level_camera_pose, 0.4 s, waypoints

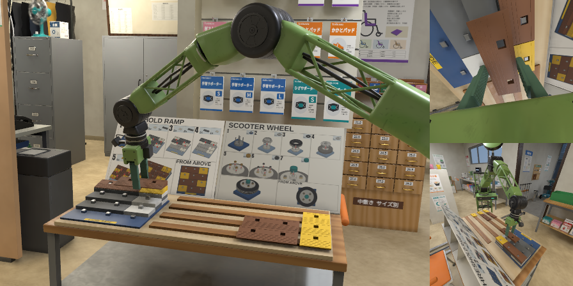R -222 381 1306, 6 98 20, 23 -21 95, 56. Base. Camera 478, 1 19 98, 100 -3 0
R444595576506598520523479595056 B500500500

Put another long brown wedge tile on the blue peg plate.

R439601577505598521523479595047 B500499500
